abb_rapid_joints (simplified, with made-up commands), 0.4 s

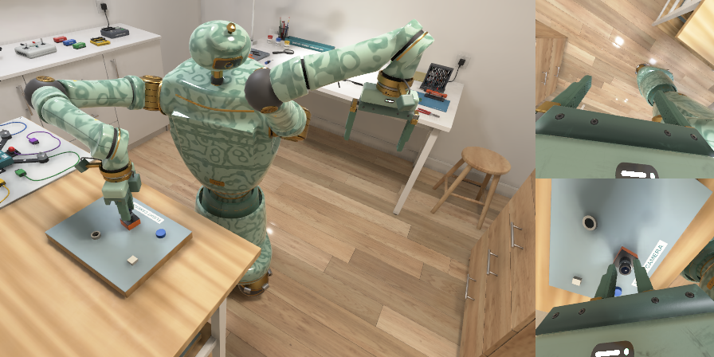R joints 125 29 -99 103 -108 104 -72, 523 -102 75, 1 1 -100, -93 -36 -1, 30. L joints 145 -12 65 97 -13 147 18, 338 459 328, 0 0 -100, 0 -100 0, 110. Torso joints 158. Base. Camera 1012 351 694, -76 -14 -63, -26 96 9
T_ROB_R: MoveAbsJ [125.0,29.3,-98.6,102.9,-108.5,104.0,-71.6], v10, fine, tool0;
T_ROB_R: g_MoveTo 29.7;
T_ROB_L: MoveAbsJ [144.7,-12.2,64.7,97.2,-12.7,146.9,18.3], v10, fine, tool0;
T_ROB_L: g_MoveTo 110.0;
Set_torso [157.5];
Set_base [0.0,0.0,0.0];

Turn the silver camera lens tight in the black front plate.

T_ROB_R: MoveAbsJ [125.0,29.4,-98.5,103.0,-108.5,104.1,-71.1], v10, fine, tool0;
T_ROB_R: g_MoveTo 14.7;
Set_base [0.1,0.1,0.0];
